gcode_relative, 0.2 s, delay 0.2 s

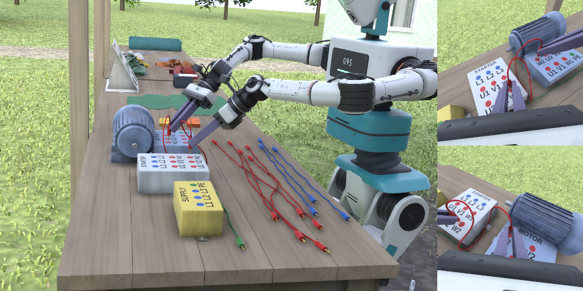R 663 -182 942, 68 18 -71, 26 -96 0, 12. L 637 -14 942, 59 -37 -71, -54 -84 -1, 11. Base. Camera 1062 1375 1369, -33 -90 -29, -94 32 7

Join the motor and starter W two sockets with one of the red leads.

T1 G91 G1 X0.0 Y0.0 Z0.0 A0.0 B0.0 C0.0 S0.0
T2 G91 G1 X0.2 Y-0.4 Z-0.2 A0.0 B0.0 C0.0 S0.0
